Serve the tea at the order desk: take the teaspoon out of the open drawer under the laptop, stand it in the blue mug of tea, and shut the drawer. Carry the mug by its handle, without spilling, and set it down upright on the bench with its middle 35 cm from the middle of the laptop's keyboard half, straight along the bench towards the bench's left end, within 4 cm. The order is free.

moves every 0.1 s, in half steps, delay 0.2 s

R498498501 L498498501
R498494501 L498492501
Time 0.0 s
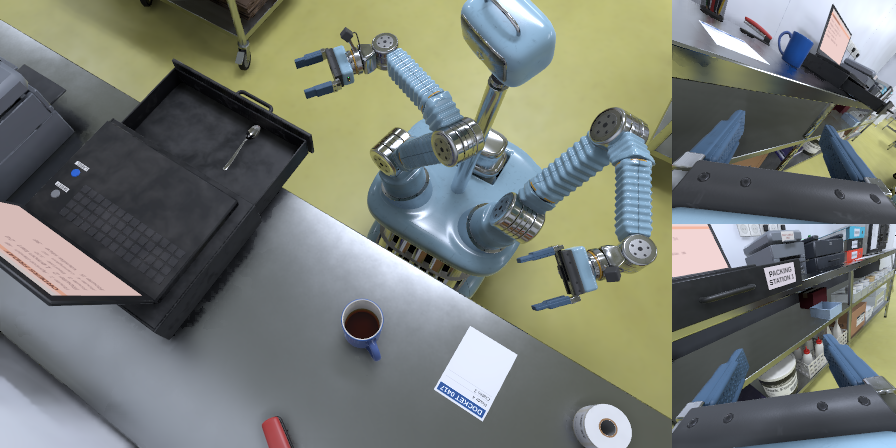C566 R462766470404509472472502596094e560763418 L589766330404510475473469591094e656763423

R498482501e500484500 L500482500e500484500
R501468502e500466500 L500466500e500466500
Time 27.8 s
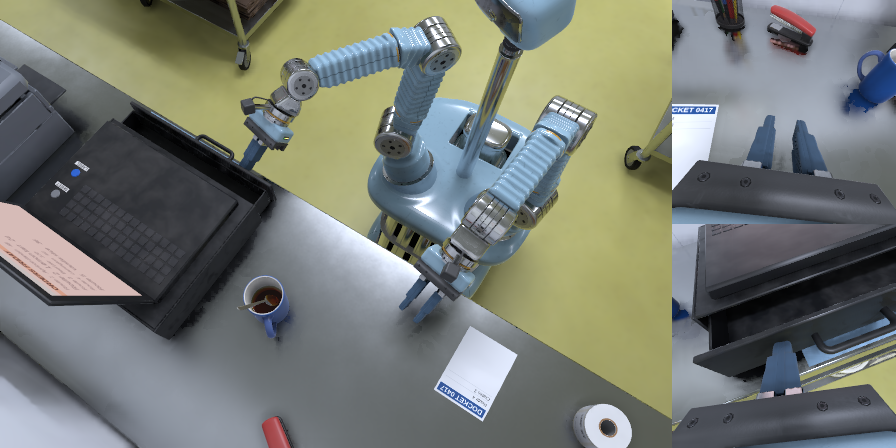C566 R436747393442560445430500572000e543722455 L523738307445561444429500570025e605721400

R481496469
R489496479
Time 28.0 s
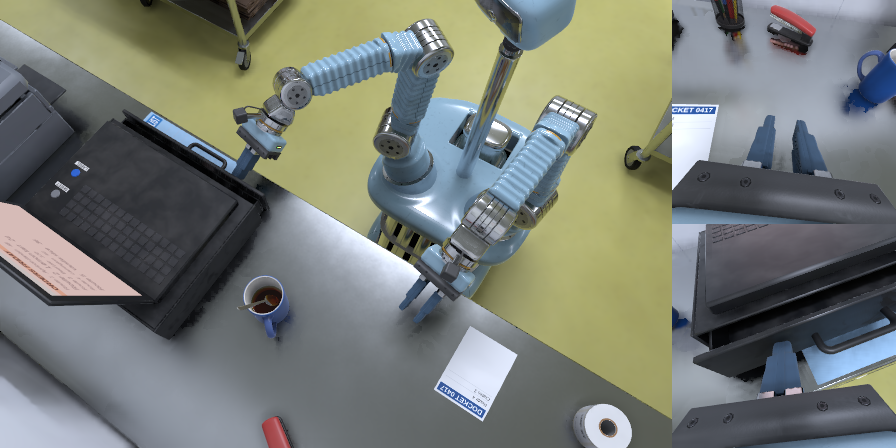C566 R431747386442559444430500572000e538721453 L523738307445561444429500570025e605721401

R492496486
R496496493
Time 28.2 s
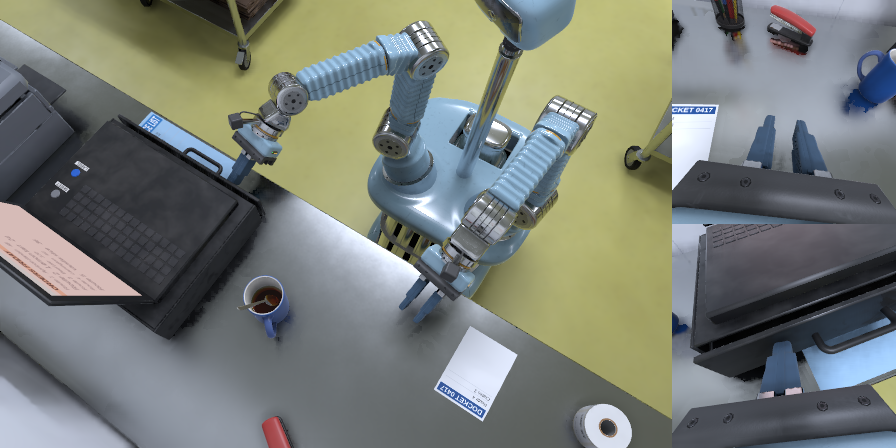C566 R429747383442559444430500572000e536721451 L523738307445561444429500570025e605721401

R497496495
hold
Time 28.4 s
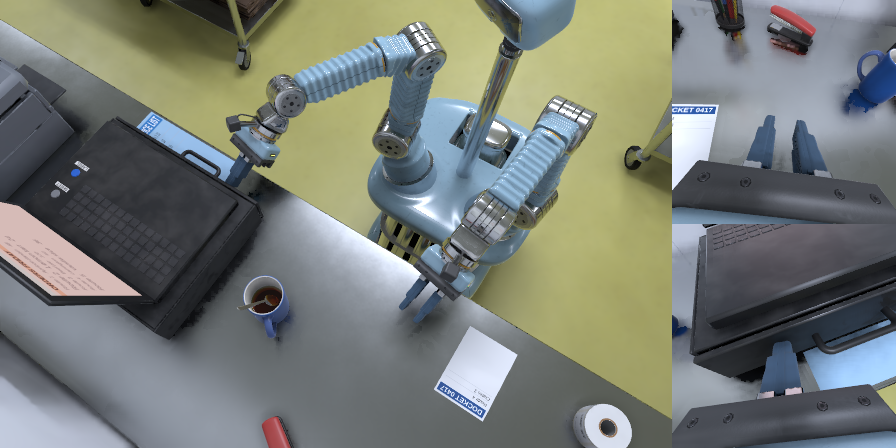C566 R429747382442559444430500572000e534721451 L523738307445561444429500570025e605721401

hold
R504494503
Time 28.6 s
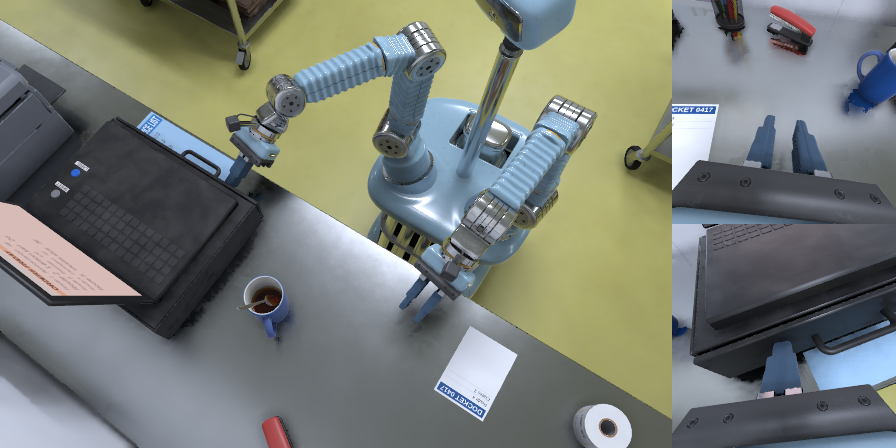C566 R429747382442559444431500572000e534721450 L523738308445561444429500570025e605721400

R511490512498500501540
R521482530500500500540
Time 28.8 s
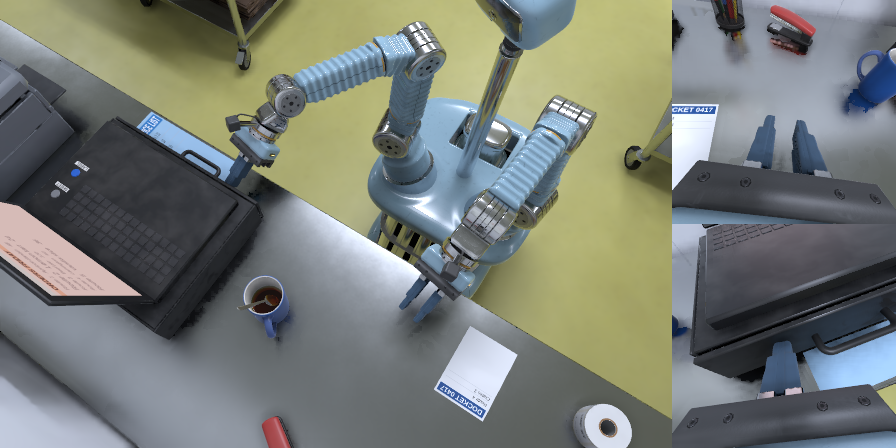C566 R429747382442559444430500572000e534721450 L523738307445561444429500570025e605721400

R530474547500500500540
R539470559500500500540
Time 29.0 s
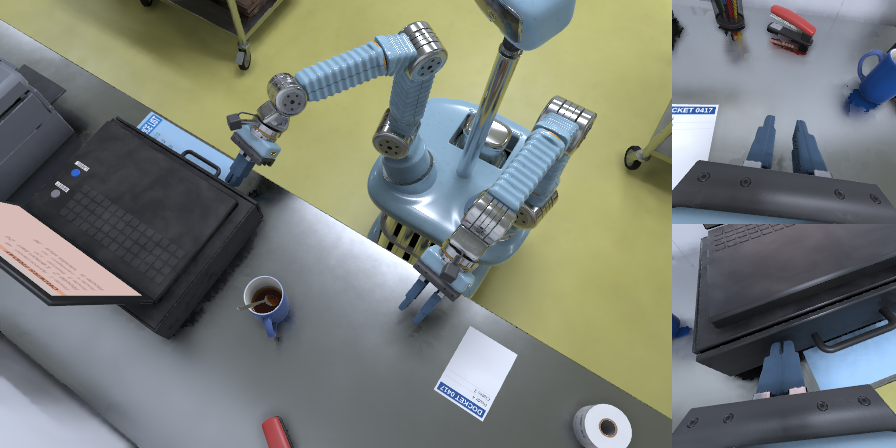C566 R430746383442559444430500572010e535721451 L523738307445562444428500570025e605721400

R543468566500500500528
R542468564
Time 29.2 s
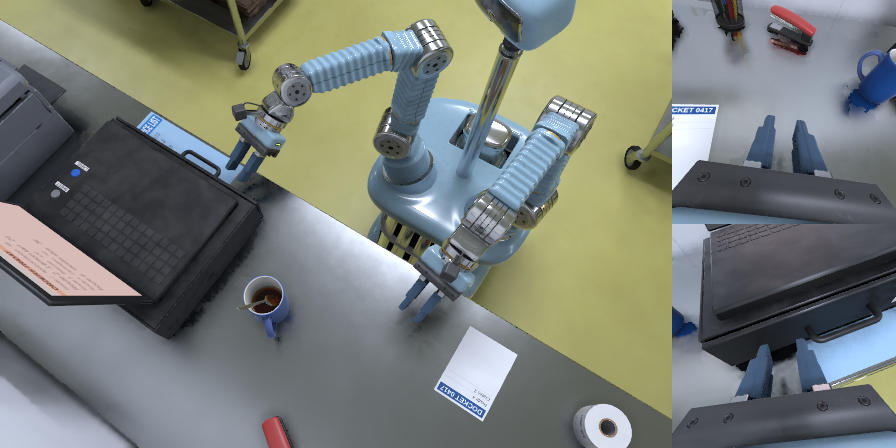C566 R433744388442559444430500572039e538721453 L523738307445562444429500570025e605721400

R535472556
R527478542
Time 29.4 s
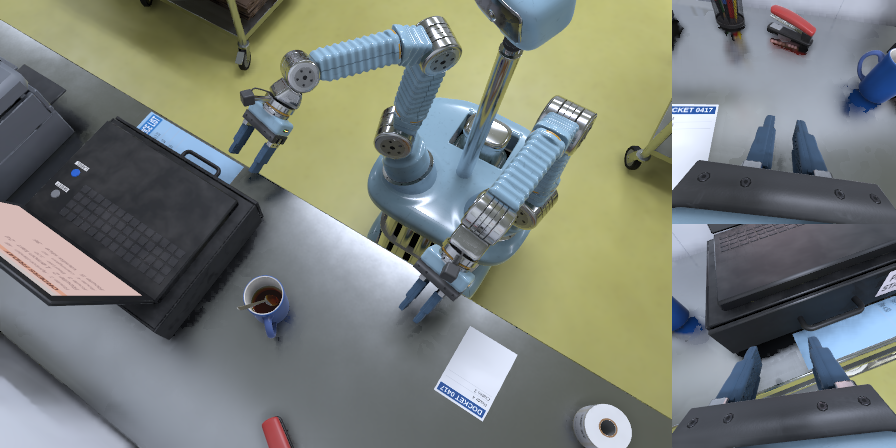C566 R437740395442558443430500572060e543722455 L523738307445562444428500570025e605721400

R518486529
R510492515
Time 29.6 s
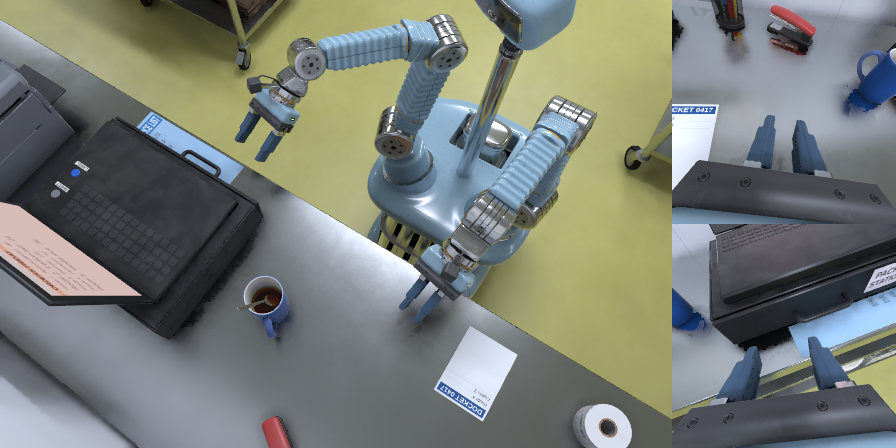C566 R439739399442558443430500572060e547723457 L523738307445562444429500570025e605721400

hold
hold
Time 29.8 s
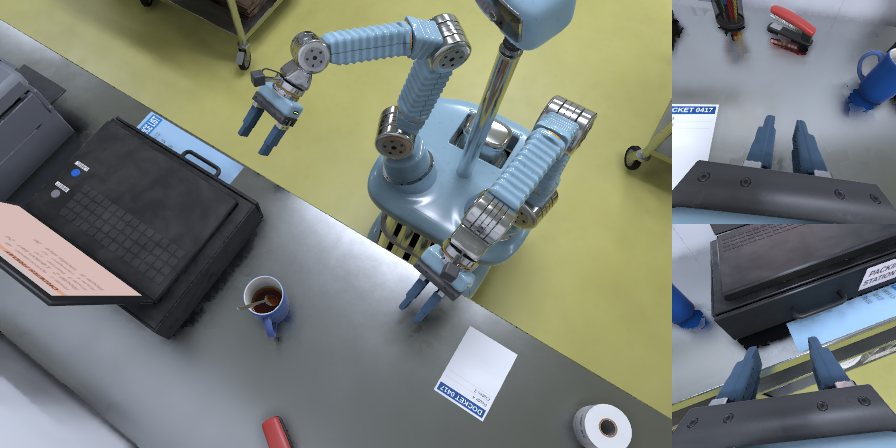C566 R442737402442559443430500572060e549723458 L523738307445562444429500570025e605721400

hold
hold
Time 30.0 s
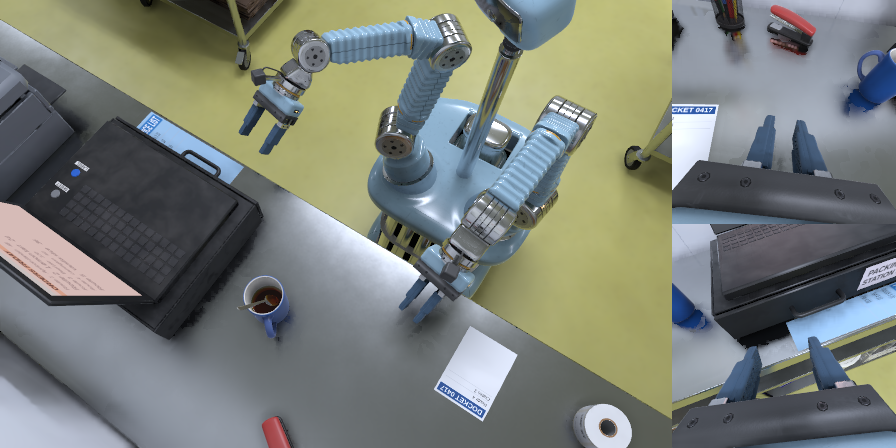C566 R442737403442559444430500572060e550724458 L523738307445562444429500570025e605721400

hold
hold
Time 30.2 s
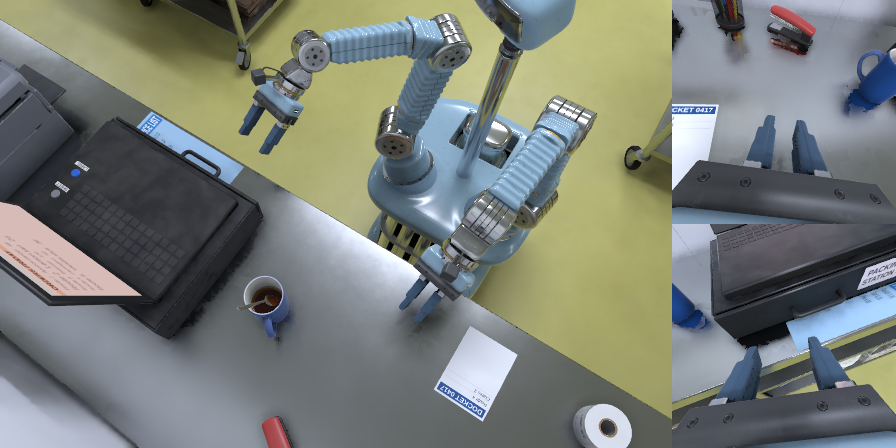C566 R442737403442559444430500572060e550724458 L523738307445562444429500570025e605721400

hold
hold
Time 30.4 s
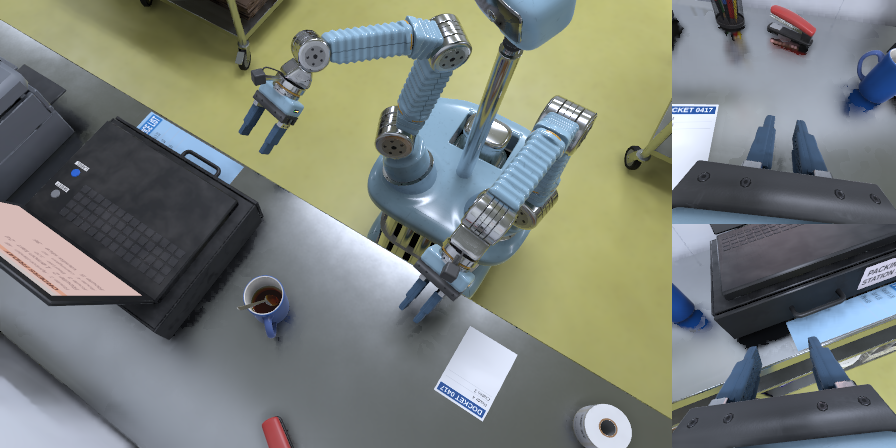C566 R442737403442559444430500572060e550724458 L523738307445562444429500570025e605721400

hold
hold
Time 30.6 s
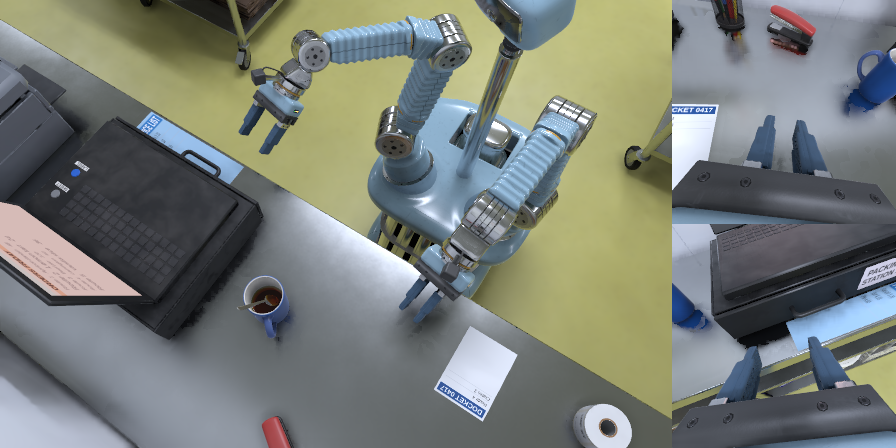C566 R442737403442559444430500572060e550724458 L523738307445562444429500570025e605721400

hold
hold
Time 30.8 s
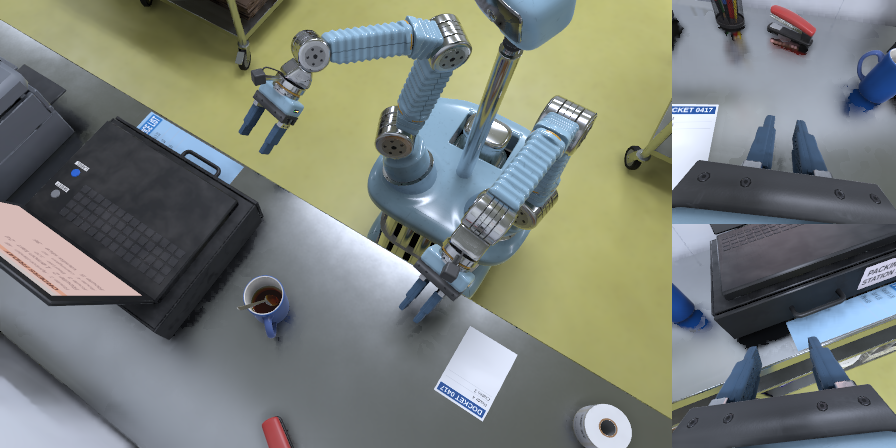C566 R442737403442559444430500572060e550724458 L523738307445562444429500570025e605721400

hold
hold
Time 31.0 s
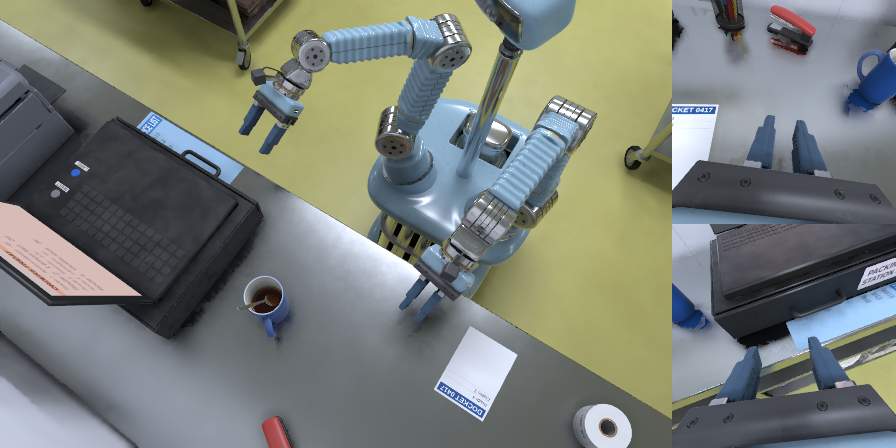C566 R442737403442559444430500572060e550724458 L523738307445562444429500570025e605721400

hold
hold
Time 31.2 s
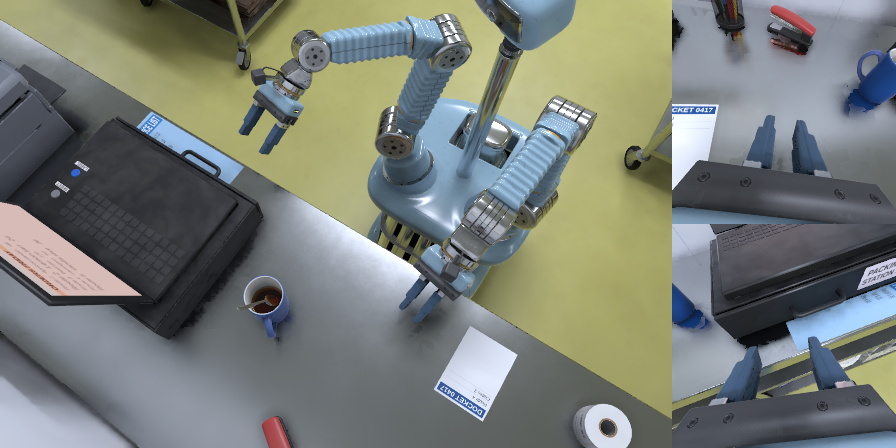C566 R442737403442559444430500572060e550724458 L523738307445562444429500570025e605721400

done
